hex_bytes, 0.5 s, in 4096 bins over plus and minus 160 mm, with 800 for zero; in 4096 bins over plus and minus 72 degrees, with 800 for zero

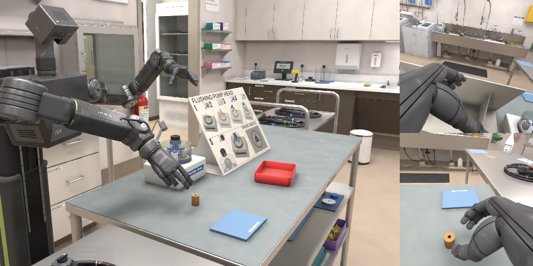R -42 371 954, 49 82 29, 49 1 -87, 35, tips 12 16 104, 20 63 105, 5 63 106, -8 34 55, -18 33 50. L -67 145 1468, 6 61 -79, -99 14 3, 81, tips 13 10 103, 18 -89 104, 3 -89 105, -11 -90 102, -24 -88 86. Base. Camera 1345, 0 24 97, 100 -1 0

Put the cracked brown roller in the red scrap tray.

7F481380C80080A7FF90E8008008008008008008008008008008008008008008007FA7FE7FC800800800000800800800800800800800800800800800800800800800800800800
